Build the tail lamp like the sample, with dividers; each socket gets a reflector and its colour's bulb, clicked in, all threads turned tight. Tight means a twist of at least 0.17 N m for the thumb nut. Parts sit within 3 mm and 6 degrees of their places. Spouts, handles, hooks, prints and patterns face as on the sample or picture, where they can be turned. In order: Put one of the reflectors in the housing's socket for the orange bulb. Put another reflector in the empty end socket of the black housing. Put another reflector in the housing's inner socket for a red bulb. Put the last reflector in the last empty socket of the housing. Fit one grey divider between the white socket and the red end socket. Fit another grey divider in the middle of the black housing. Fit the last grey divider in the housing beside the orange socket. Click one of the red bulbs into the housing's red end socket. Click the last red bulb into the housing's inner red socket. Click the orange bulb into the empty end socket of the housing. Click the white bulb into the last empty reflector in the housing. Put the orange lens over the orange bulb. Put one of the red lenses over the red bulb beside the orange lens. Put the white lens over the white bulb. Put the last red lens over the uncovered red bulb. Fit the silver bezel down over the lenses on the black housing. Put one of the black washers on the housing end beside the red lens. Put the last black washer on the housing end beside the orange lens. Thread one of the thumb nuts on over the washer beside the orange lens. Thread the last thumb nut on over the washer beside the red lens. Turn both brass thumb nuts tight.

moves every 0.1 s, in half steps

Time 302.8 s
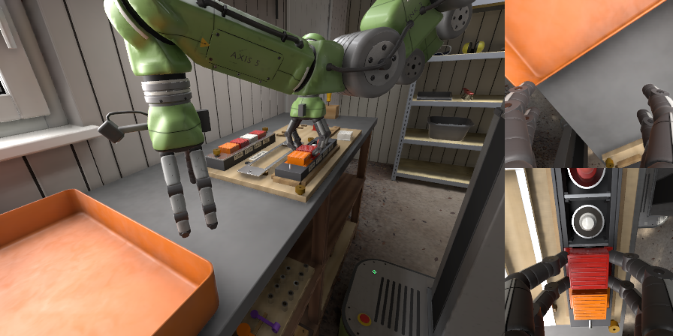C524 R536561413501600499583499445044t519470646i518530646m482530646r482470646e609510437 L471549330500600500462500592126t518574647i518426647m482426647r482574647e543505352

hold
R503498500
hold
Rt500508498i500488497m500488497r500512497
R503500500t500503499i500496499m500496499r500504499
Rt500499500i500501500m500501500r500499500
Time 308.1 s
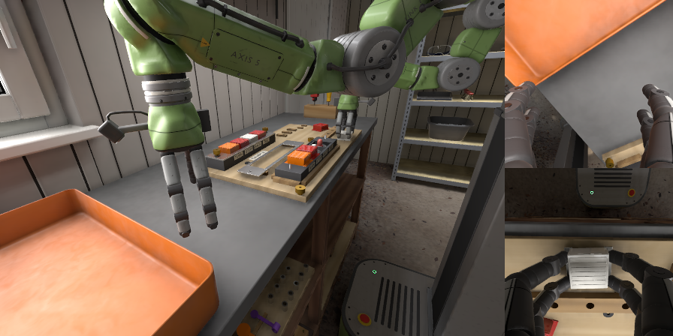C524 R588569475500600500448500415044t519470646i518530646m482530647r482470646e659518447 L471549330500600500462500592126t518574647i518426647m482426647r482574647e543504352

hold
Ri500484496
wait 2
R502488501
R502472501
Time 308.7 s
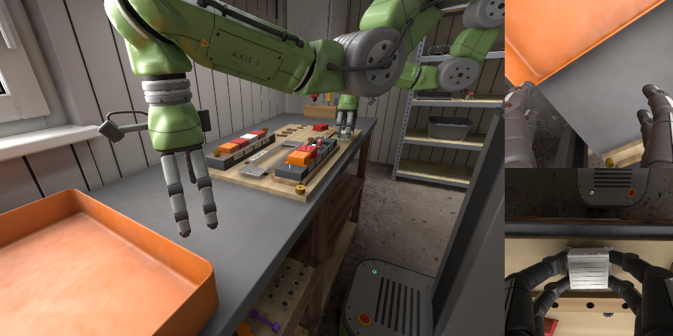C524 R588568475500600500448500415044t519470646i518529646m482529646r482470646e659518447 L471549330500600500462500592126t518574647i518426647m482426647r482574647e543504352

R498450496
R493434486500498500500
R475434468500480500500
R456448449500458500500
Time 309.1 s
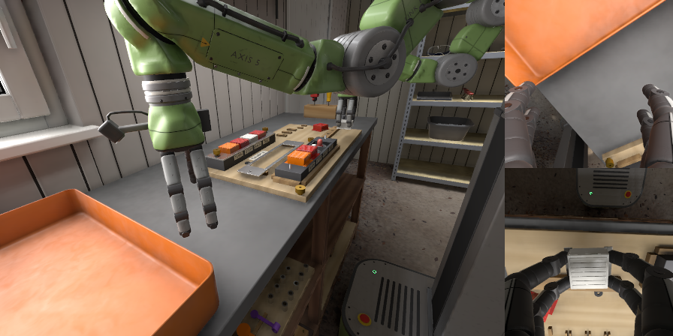C524 R585555471500600500453500412044t519470646i518529646m482529646r482470646e656514448 L471549330500600500462500592126t518574647i518426647m482426647r482574647e543504352

R442470432500440500500e457474516 Le498500499
R433488421500428500500e448480511
R429496417499422502500e441490504
R427498416497422500500e433492498
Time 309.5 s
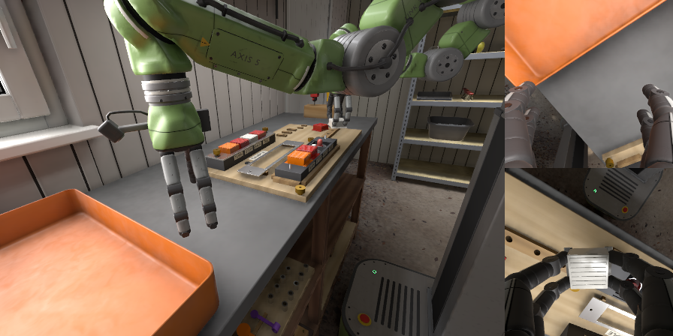C524 R571551455500600501502501400044t519470646i518529646m482529646r482470646e645510451 L471549330500600500462500592126t518574647i518426647m482426647r482574647e543504352

R430500416497422500500e428490491
R430500416499420502500e429486484 Le500500500
R429500417497420503500
R430500419497424503500
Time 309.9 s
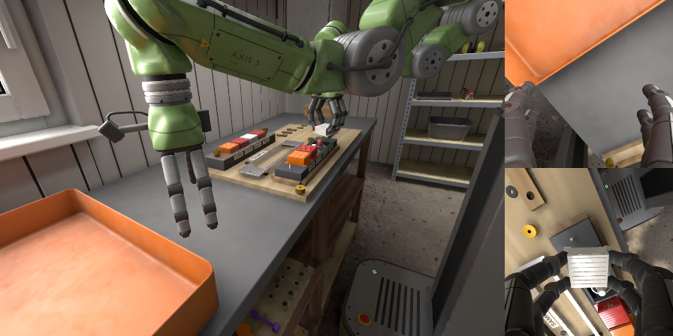C524 R557551439501600501552500415044t519470646i518529646m482529646r482470646e629507448 L471549330500600500462500592126t518574647i518426647m482426647r482574647e543504352

R441514431499436502500
R453530447499452502500
R475534471497474503500
R492528491
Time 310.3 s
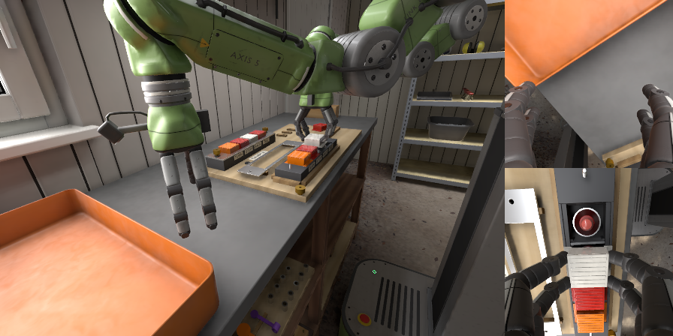C524 R545556425501600500583499445044t519470646i518529646m482529646r482470646e619506443 L470550330500600500462500592126t518574647i518426647m482426647r482574647e543504352

R502518501
hold
hold
hold
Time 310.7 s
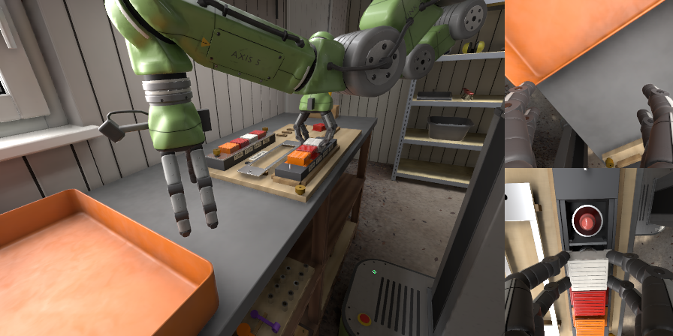C524 R545559425500600500583500445043t519470646i518529646m482529646r482470646e619507443 L471549331500600500462500592126t518574647i518426647m482426647r482574647e543504352

R503498503496500502500
R505500504493500505500
R506502505491500508500
R508502507489500506500
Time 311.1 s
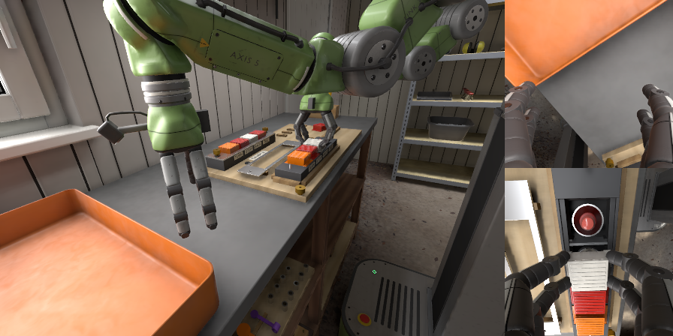C524 R545559425498600496583500445043t519470646i518529646m482530646r482470646e622509444 L471549330500600500462500592126t518574647i518426647m482426647r482574647e543504352

R505504507492500503500
R505508504496500502500
hold
hold
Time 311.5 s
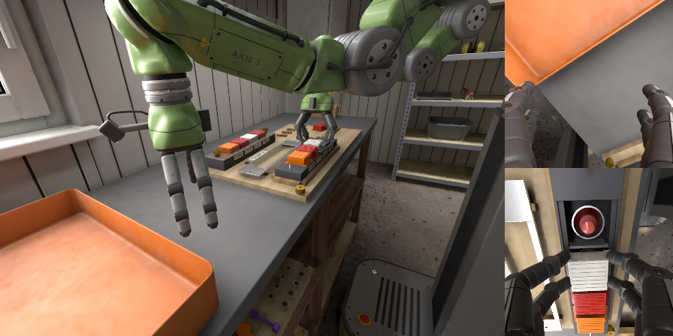C524 R545560426495599491583500445043t519470646i518529646m482530646r482470646e623510446 L471549330500600500462500592126t518574647i518426647m482426647r482574647e543504352

R506504502
R507504504
R507504504
hold
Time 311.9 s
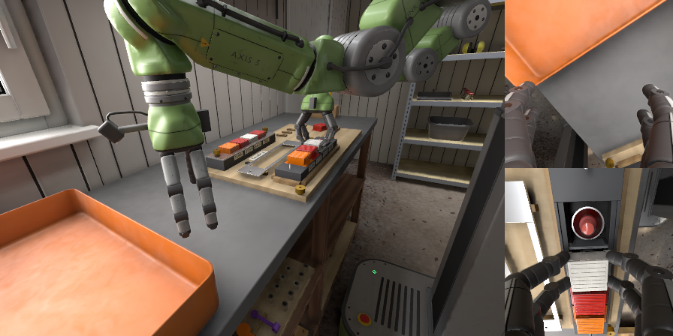C524 R545560426495599491583500445043t519470646i518529646m482530646r482470646e624510446 L471549330500600500462500592126t518574647i518426647m482426647r482574647e543504352

hold
hold
R507504501
hold
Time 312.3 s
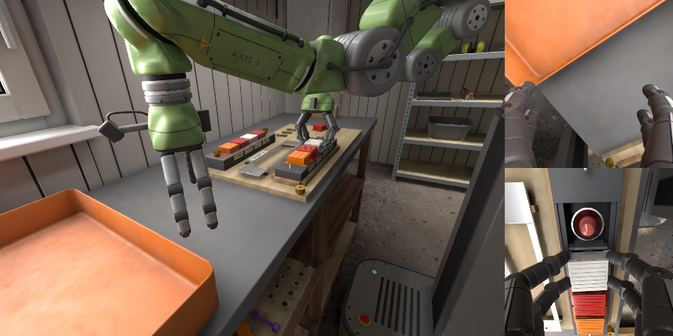C524 R546560426495600492583500445043t519470646i518529646m482530646r482470646e624510446 L471549330500600500462500592126t518574647i518426647m482426647r482574647e543504352

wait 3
Rt500505499i500493499m500492499r500509499
Rt500501500i500499500m500500501r500501500
Rt500499500i500501500m500501500r500499500
Rt500499500i500502500m500502500r500499500
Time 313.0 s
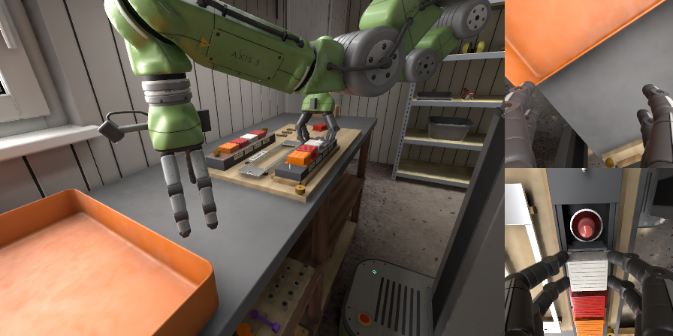C524 R546560426495600491583499445046t519468646i518530646m482531647r482468646e624510446 L471549330500600500462500592126t518574647i518426647m482426647r482574647e543504352

R503498500t500498500i500502500r500498500
R503492500t500498500i500503500m500503500r500498500
R503484500t500496500i500503500m500503500r500497500
R505476504t500498500
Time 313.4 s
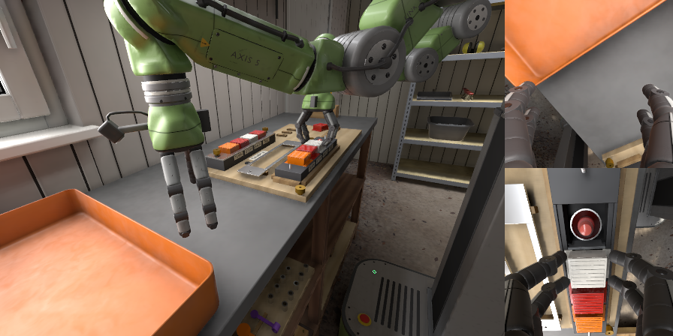C524 R546558426495600491583499445052t519465646i518533646m482533647r482466646e624510446 L471549330500600500462500592126t518574647i518426647m482426647r482574647e543504352

R509470521500492500500i500503500m500502500
R514468541500484500500m500502500
R522480564503476500500
R527492582504468498500
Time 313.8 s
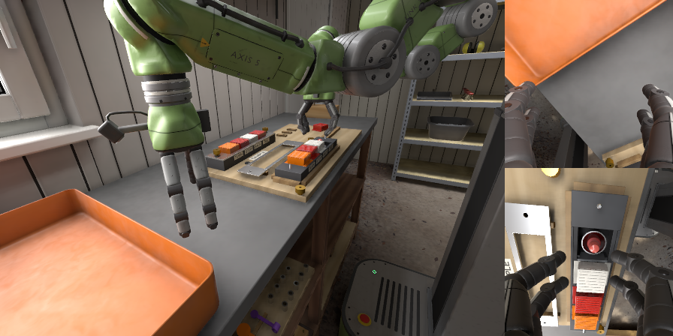C524 R550553437496600492590500457054t519465646i518535646m482535647r482465646e626508448 L471549330500600500462500592126t518574647i518426647m482426647r482574647e543504352

R531498590504464498500t499499500
R532500588503462500500
R531500587503464500500
R529500589504464498500
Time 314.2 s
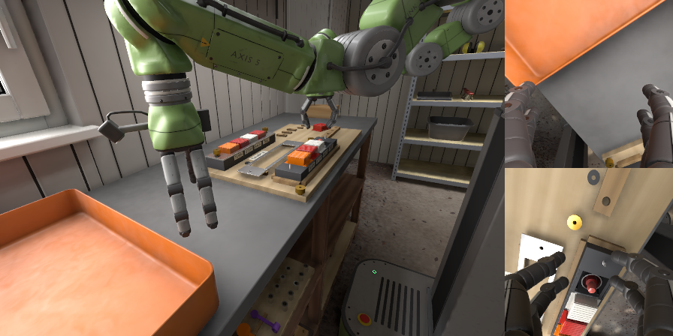C524 R556553456499600492599500483055t518464646i518535646m482535647r482465646e632506452 L471549330500600500462500592126t518574647i518426647m482426647r482574647e543504352

R529500589506464500500
R532500588506464500500
R532500588506462500500
R529498589504462501500
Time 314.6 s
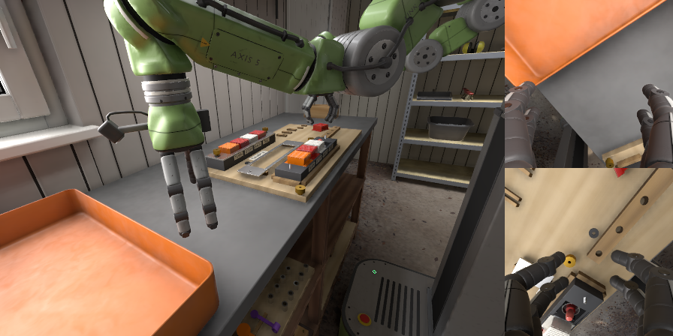C524 R562553476500600495599500511055t518464646i518535646m482535647r482465646e634504455 L471549330500600500462500592126t518574647i518426647m482426647r482574647e543504352

R529498589504464501500
R531500587504464501500
R532500588504464501500
R531498587504464501500
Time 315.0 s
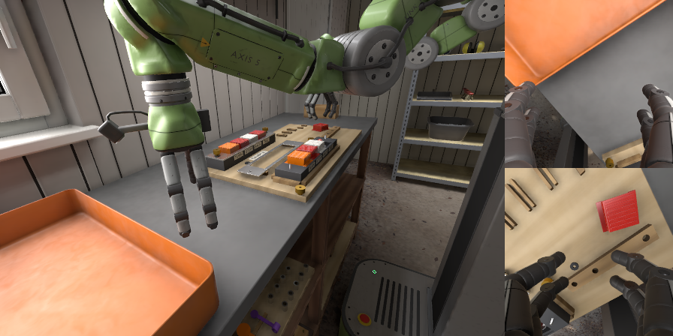C524 R568553495500600497593501537055t518464646i518535646m482535647r482465646e635501459 L471549330500600500462500592126t518574647i518426647m482426647r482574647e543504352

R531502587504464501500
R529508583504466501500
R523524565503474500500
R518540544503486500500
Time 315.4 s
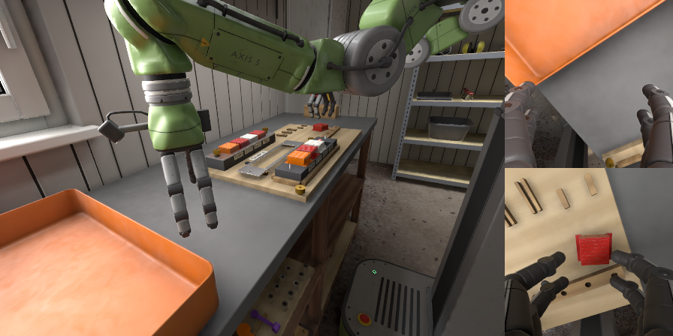C524 R573557511501600499582500557055t518464646i518535646m482535647r482465646e633500463 L471549330500600500462500592126t518574647i518426647m482426647r482574647e543504352

R510540522503494500500
R505530507502498501500
R502514501
hold
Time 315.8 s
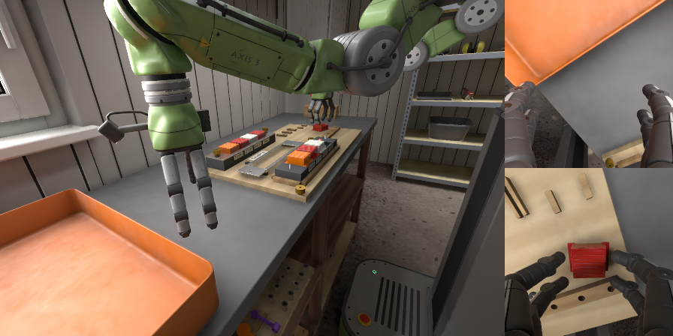C524 R574563513500600500581500558055t518464646i518535646m482535647r482465646e633503464 L471549330500600500462500592126t518574647i518426647m482426647r482574647e543504352

hold
hold
R504506501
R504514501
R503520500
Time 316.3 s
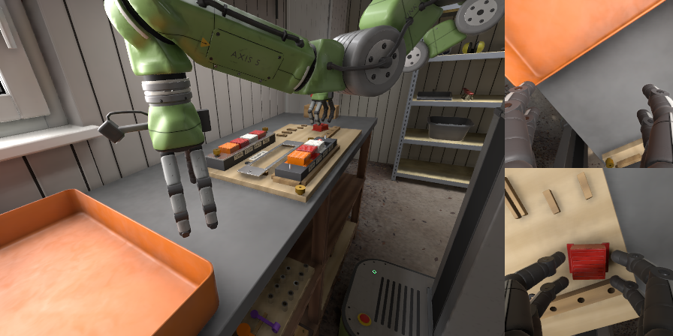C524 R574564513500600500581500558055t518464646i518535646m482535647r482465646e633503464 L471549330500600500462500592126t518574647i518426647m482426647r482574647e543504352

R503520500
R503518500
R503516500
hold
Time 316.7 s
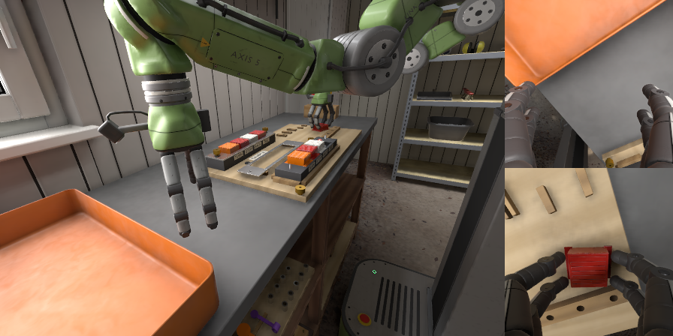C524 R574568513500600500581500558055t518464646i518535646m482535647r482465646e633505464 L471549330500600500462500592126t518574647i518426647m482426647r482574647e543504352

hold
hold
Rt500505500i500495500m500495500r500505500
hold
Rt500505500m500495500r500505500
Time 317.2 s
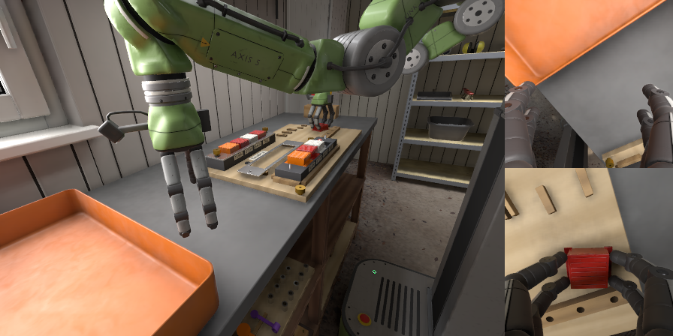C524 R574569513500600500581500558049t518467646i518532646m482533647r482468646e633505464 L471549330500600500462500592126t518574647i518426647m482426647r482574647e543504352

Rt500505500i500495500m500495500r500505500
Rt501500500i500500501m500499500r500501500
Rt500504499i500493499m500493499r500507499
Rt500508498i500486497m500486497r500513497
Rt500512497i500482495m500482495r500518495
hold
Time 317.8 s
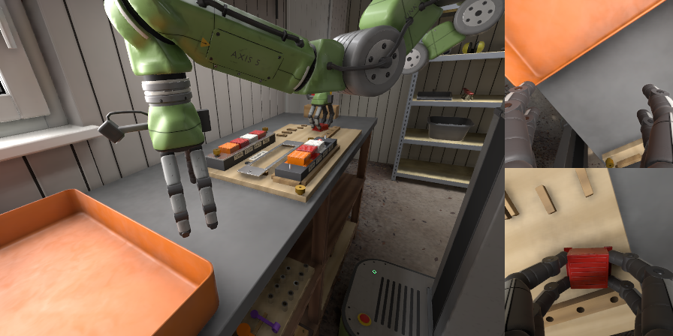C524 R574569513500600500581500558044t518470646i518530646m482530647r482470646e633505464 L471549330500600500462500592126t518574647i518426647m482426647r482574647e543504352

Ri500484496
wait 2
R503490500
R503476500
R501454496
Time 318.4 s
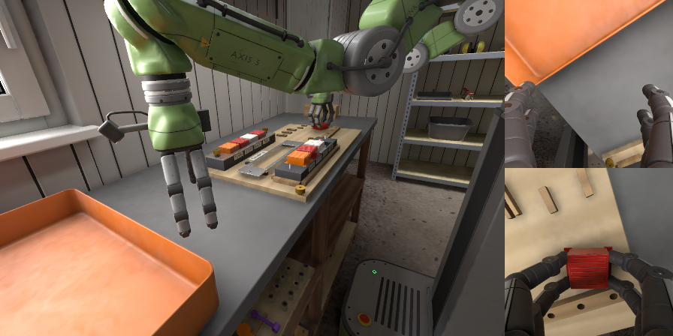C524 R574567513500600500581500558044t519470646i518529646m482529646r482470646e634504464 L471549330500600500462500592126t518574647i518426647m482426647r482574647e543504352

R499438489
R494438474500508500500
R491446455500516500500
R486464440500524500500
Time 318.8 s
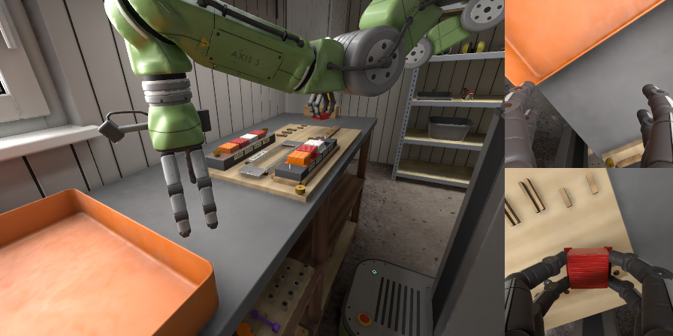C524 R572554507500600500585500553044t519470646i518529646m482529646r482470646e635500462 L471549330500600500462500592126t518574647i518426647m482426647r482574647e543504352

R482482432498532499500
R482494429498536499500
R483498428500536500500
R482500426499534502500e506504484
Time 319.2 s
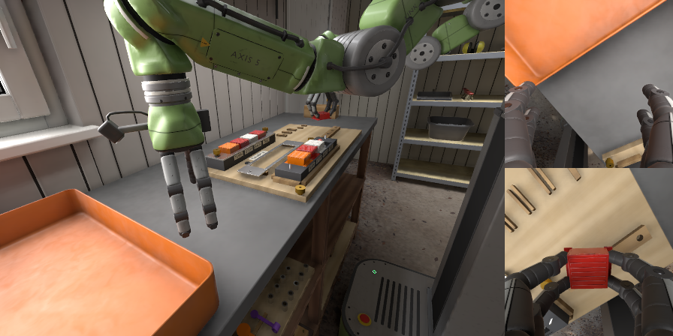C524 R568551491500600501595499530044t519470646i518529646m482529646r482470646e636502457 L471549330500600500462500592126t518574647i518426647m482426647r482574647e543504352

R480500428499534502500
R482500426497536500500
R482500426497536500500
R482498426499536502500
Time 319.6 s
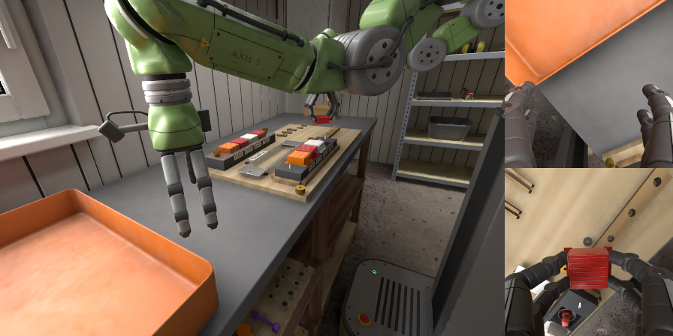C524 R563551475500600500600500504044t519470646i518529646m482529646r482470646e636503454 L471549330500600500462500592126t518574647i518426647m482426647r482574647e543504352

R483498428499536502500
R480498428499536502500
R482500426498536499500
R482498426497536500500
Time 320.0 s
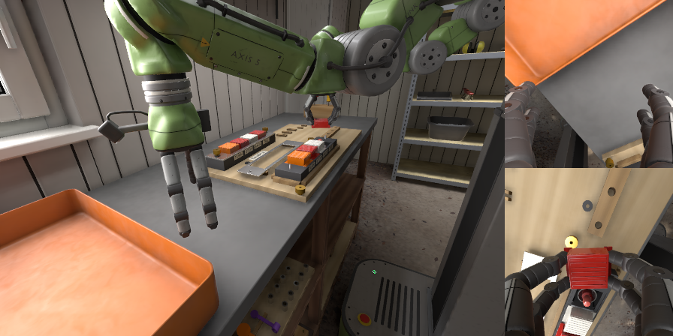C524 R559551459500600501597500477044t519470646i518529646m482529646r482470646e634505452 L471549330500600500462500592126t518574647i518426647m482426647r482574647e543504352

R483498428499536502500
R482500429499534502500
R483504430499534502500
R487516441499528502500
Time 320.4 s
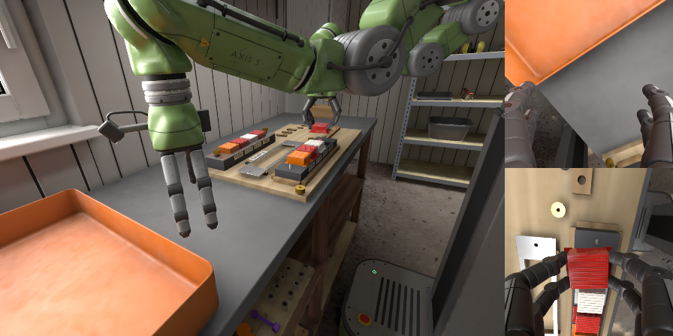C524 R554552443500600501588500452044t519470646i518529646m482529646r482470646e629507449 L471549330500600500462500592126t518574647i518426647m482426647r482574647e543504352

R490530457497518500500
R494532476497510500500
R501526493
R504514498
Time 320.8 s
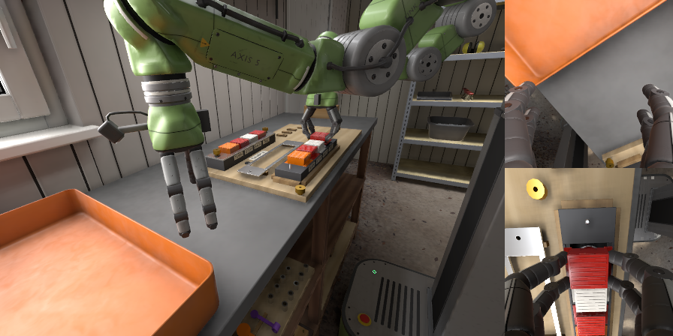C524 R552558436500600500583500444044t519470646i518529646m482529646r482470646e628509447 L471549330500600500462500592126t518574647i518426647m482426647r482574647e543504352

hold
hold
R503502503
R503506503502498501500
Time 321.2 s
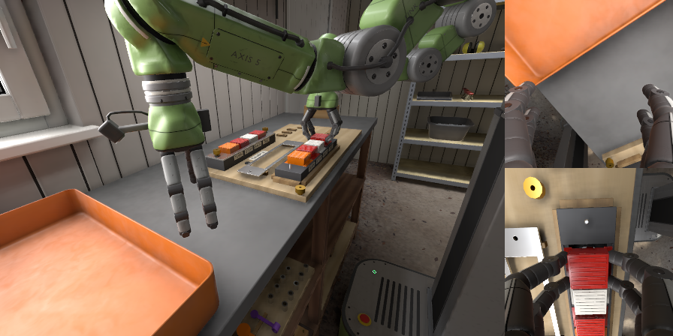C524 R553559436500600500583500444044t519470646i518529646m482529646r482470646e628510448 L471549330500600500462500592126t518574647i518426647m482426647r482574647e543504352

R503506503
R504506501
hold
R503500500
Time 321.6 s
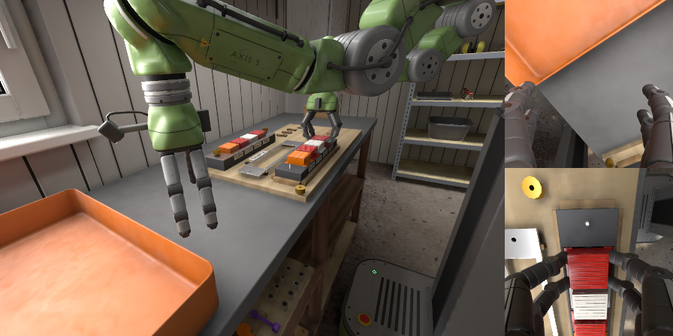C524 R553561437500600500583501445044t519470646i518529646m482529646r482470646e629510448 L471549330500600500462500592126t518574647i518426647m482426647r482574647e543504352

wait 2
R502500501t500508498i501488497m501488497r501513497
Rt500503499i500496499m500496499r500504499
Rt500499500i500501500m500501500r500499500
R504498501t500499500i500501500m500501500r500499500
R504496501t500498500i500502500m500502500r500498500
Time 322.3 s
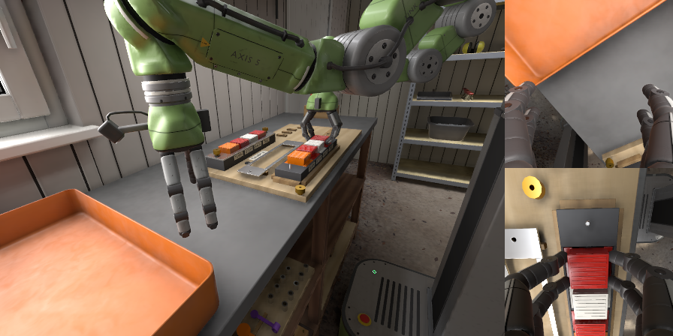C524 R553561437500600500583500445047t519468646i518531646m482531646r482468646e628510448 L471549330500600500462500592126t518574647i518426647m482426647r482574647e543504352

R503492500t500498500i500502500m500502500r500498500
R503484500t500494500i500506500m500506500r500494500
R500474500t500489500i500511500m500511500r500489500
R484462497t500485500i500516500m500516500r500485500
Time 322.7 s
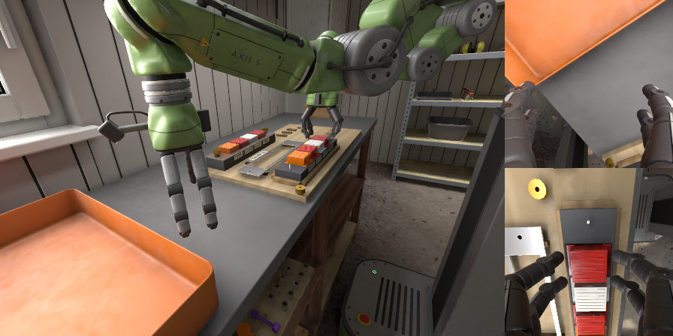C524 R552557437500600500583500445063t519460646i518539646m482539647r482461647e628509447 L471549330500600500462500592126t518574647i518426647m482426647r482574647e543504352

R464456493i500513500m500513500r500487500
R434470488r500492500
R408488484
R399498482
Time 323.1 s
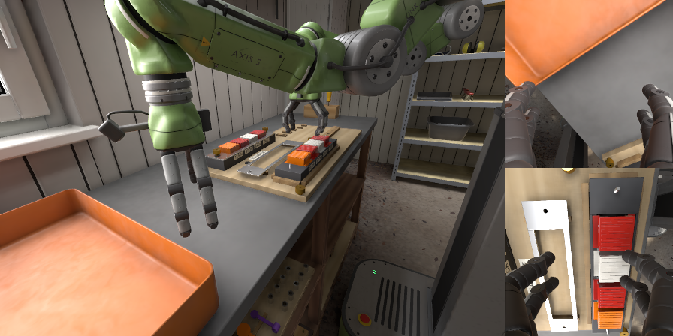C524 R536552434500600500583500445082t519451646i518549646m482549647r482451647e613504445 L471549330500600500462500592126t518574647i518426647m482426647r482574647e543504352

R399500482500500500500
R408510484
R422524486
R450540491
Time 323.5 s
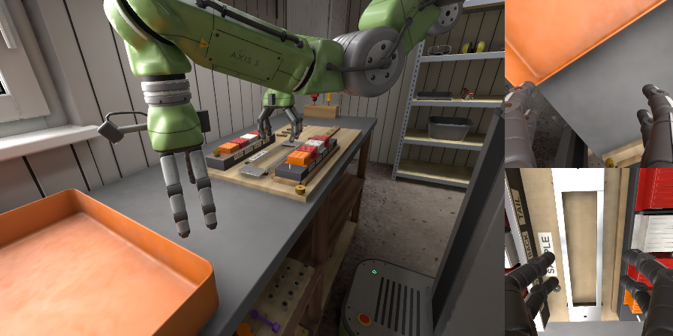C524 R516556430502600501583499445082t519451646i518549646m482549647r482451647e594495442 L470549330500600500462500592126t518574647i518426647m482426647r482574647e543504352

R473548495
R490544499
R499532502
R502516501
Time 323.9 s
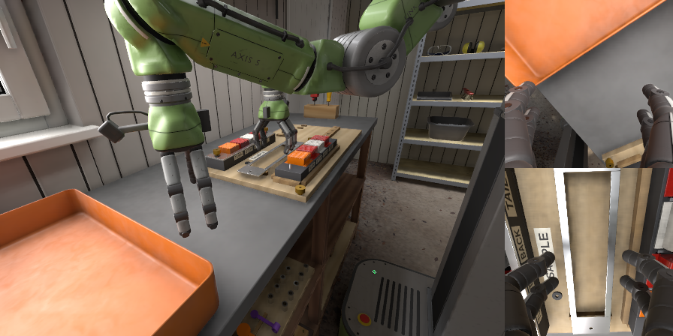C524 R514564430501600500583500445082t519451646i518549646m482549647r482451647e590494441 L471549330500600500462500592126t518574647i518426647m482426647r482574647e543504352

R503504500
hold
hold
R504504501
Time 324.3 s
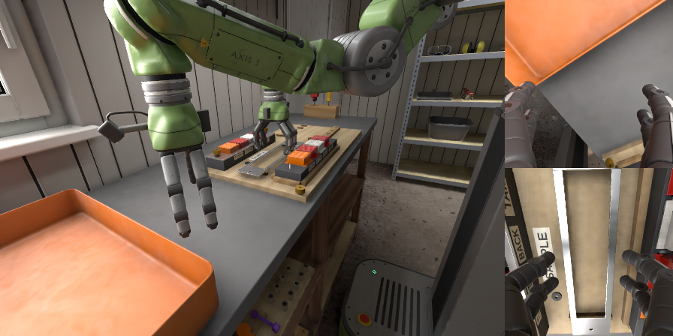C524 R514564429500600500583500445082t519451646i518549646m482549647r482451647e590495441 L471549330500600500462500592126t518574647i518426647m482426647r482574647e543504352

R506510502
R504516501
R504518501
R504516501
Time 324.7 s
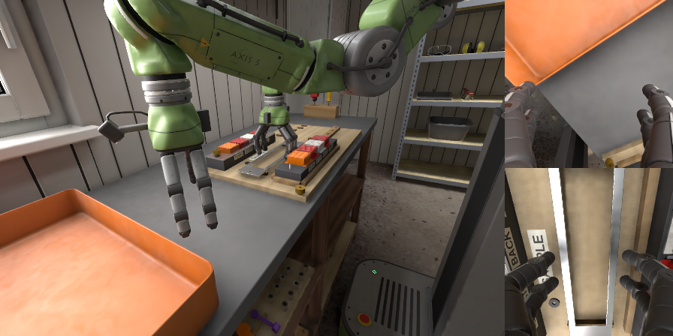C524 R514568430500600500583500445082t519451646i518549646m482549647r482451647e590495441 L471549330500600500462500592126t518574647i518426647m482426647r482574647e543504352

R504512501
R503506500
hold
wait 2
Rt500506500i500495500m500495500r500505500
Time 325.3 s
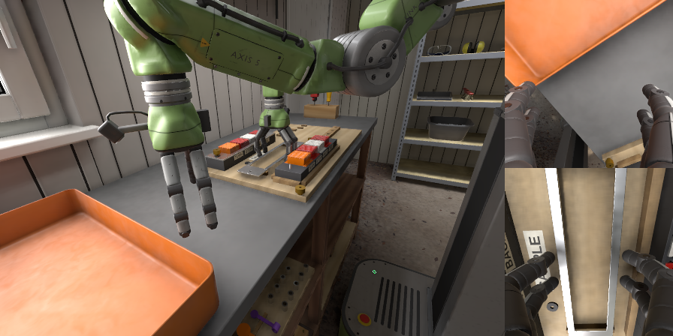C524 R514570429500600500583500445082t519451646i518549646m482549647r482451647e590496441 L471549330500600500462500592126t518574647i518426647m482426647r482574647e543504352

hold
R504498501i500495500m500495500r500505500
Rt500503500i500495500m500495500r500505500
Rt500498500i500495500m500495500r500505500
Rt500500501i500499500m500499500r500501500
Rt500507500i500491500m500491500r500510500
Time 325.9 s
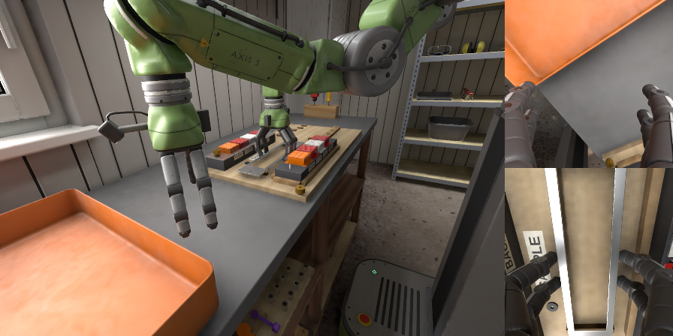C524 R514570430500600500583500445074t519454647i518544646m482544647r482456647e590496441 L471549330500600500462500592126t518574647i518426647m482426647r482574647e543504352

Rt500515499i500481498m500481498r500520498
Rt500519498i500474496m500474496r500527496
Ri500474496m500474496
hold
Rt500516497
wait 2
R503486500
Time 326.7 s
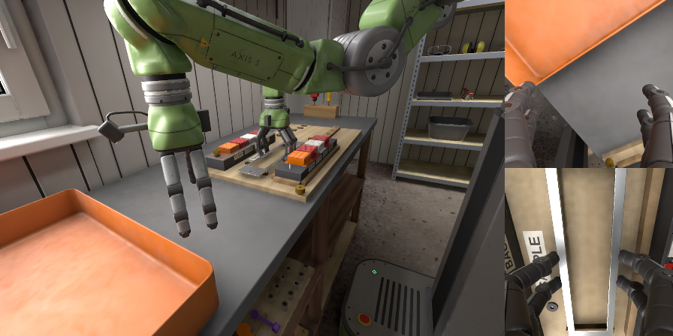C524 R514570430500600500583500445069t519457646i518543647m482543647r482457647e590496441 L471549330500600500462500592126t518574647i518426647m482426647r482574647e543504352

R504472501
R508450499
R517432496
R535430487
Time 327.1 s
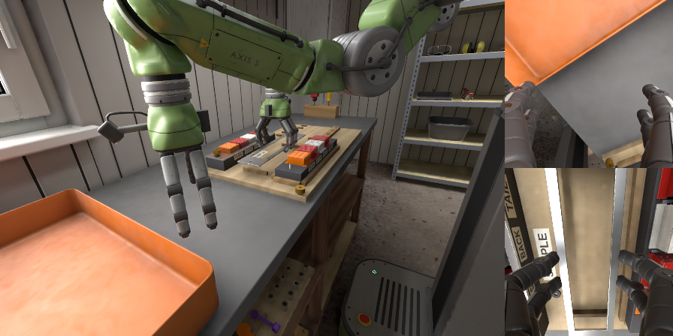C524 R515560429500600500583500445069t519457646i518543647m482543647r482457647e592496442 L471549330500600500462500592126t518574647i518426647m482426647r482574647e543504352

R559440477500500500500
R583462468
R595484463
R590506466
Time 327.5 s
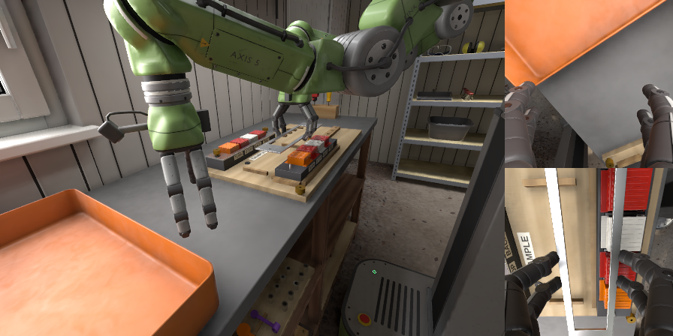C524 R528552424499600500583501445069t519457646i518543647m482543647r482457647e606502440 L471549330500600500462500592126t518574647i518426647m482426647r482574647e543504352

R572518472
R544524482
R518524494
R506516500500502500500
